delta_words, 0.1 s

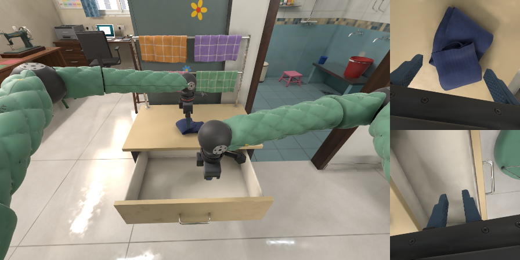R 48 479 340, -1 98 17, 2 17 -98, 26. L -35 504 701, 0 100 0, 3 0 -100, 109. Base. Head 0 39. Camera 1361, 0 64 77, 100 0 0

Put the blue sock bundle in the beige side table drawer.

R right 40 up 17 away 27 tipaway 0 L right 1 down 7 B500500500
